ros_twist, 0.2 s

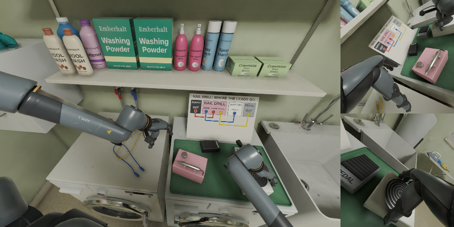R 505 -273 74, 0 0 -100, 22 -98 0, 96, tips 17 -13 122, 29 109 121, 6 108 124, -18 108 121. L 473 186 216, 0 1 -100, -88 47 0, 96, tips 17 13 122, 29 -106 123, 6 -107 125, -18 -107 121. Base. Camera 132 26 704, 71 23 -66, 31 -95 0

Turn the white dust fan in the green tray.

right_twist: {linear: {x: -0.001, y: 0.001, z: -0.043}, angular: {x: -0.01, y: 0.00, z: -0.02}}
right_gripper: {position: 0.090}
right_thumb: {thumb_x: 0.000, thumb_y: 0.000, thumb_z: 0.000}
right_index: {index_x: 0.000, index_y: 0.000, index_z: 0.000}
right_middle: {middle_x: 0.000, middle_y: 0.000, middle_z: 0.000}
right_ring: {ring_x: 0.000, ring_y: -0.010, ring_z: 0.001}
left_twist: {linear: {x: 0.000, y: 0.000, z: 0.000}, angular: {x: 0.00, y: 0.00, z: 0.00}}
left_gripper: {position: 0.096}
left_thumb: {thumb_x: 0.000, thumb_y: 0.000, thumb_z: 0.000}
left_index: {index_x: 0.000, index_y: 0.000, index_z: 0.000}
left_middle: {middle_x: 0.000, middle_y: 0.000, middle_z: 0.000}
left_ring: {ring_x: 0.000, ring_y: 0.000, ring_z: 0.000}
cmd_vel: {linear: {x: 0.000, y: 0.000}, angular: {z: 0.00}}
